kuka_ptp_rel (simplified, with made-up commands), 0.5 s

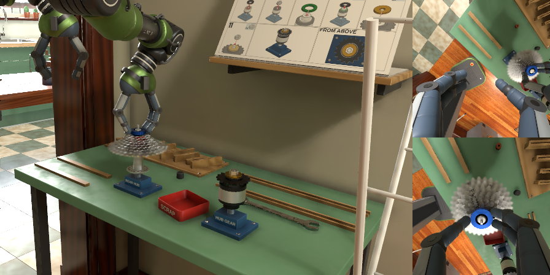R joints -35 45 36 25 -112 40, 521 143 160, 0 0 -100, 100 -4 0, 36, tips 0 -28 146, 12 25 147, -12 25 147. L joints 17 -15 140 30 -96 140, 373 254 285, 0 0 -100, 83 -56 0, 50, tips 0 34 145, 12 -33 147, -12 -33 146. Torso joints 822. Base. Camera 50 -757 435, 58 76 -28, 80 -60 5

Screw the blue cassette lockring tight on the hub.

R: PTP_REL {A1 2.80, A2 -12.18, A3 21.85, A4 15.82, A5 15.20, A6 43.39}
R: GRIP(17.3)
R: SET_thumb({thumb_x 0.0, thumb_y 7.1, thumb_z -2.8})
R: SET_index({index_x 0.0, index_y -4.6, index_z -1.6})
R: SET_middle({middle_x 0.0, middle_y -6.3, middle_z -3.1})
L: GRIP(51.0)
